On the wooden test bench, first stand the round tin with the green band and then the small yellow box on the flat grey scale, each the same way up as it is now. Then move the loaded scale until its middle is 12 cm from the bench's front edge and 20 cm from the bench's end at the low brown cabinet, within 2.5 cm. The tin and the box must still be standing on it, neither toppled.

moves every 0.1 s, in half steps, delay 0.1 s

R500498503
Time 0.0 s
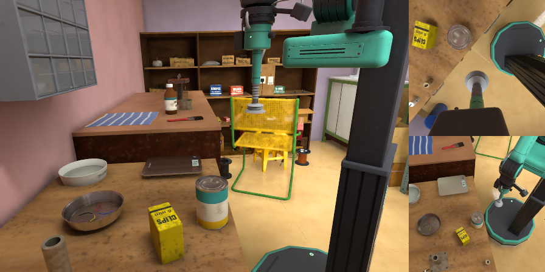C517 R526531381501600501565499576040e564404420

R495506503
R486516504
R472532504
R456548507
R448560510
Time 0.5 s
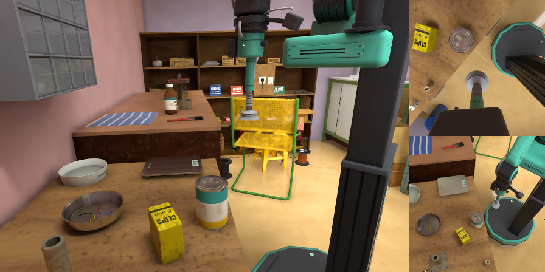C517 R521536381501600501565499576040e560407418

R442568510
R440570510
R441572509
R451572507
R465572506
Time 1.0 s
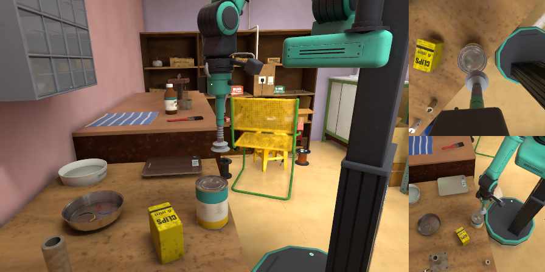C517 R504558383502600501565498576040e544427414

R479562505
R490544502
R497524500
R501510501
hold
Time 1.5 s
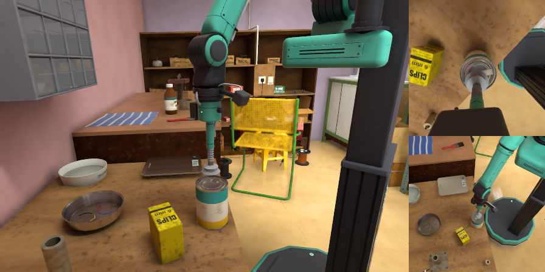C517 R501568383501600501565499576040e540436412

hold
hold
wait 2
R502496504
hold
hold
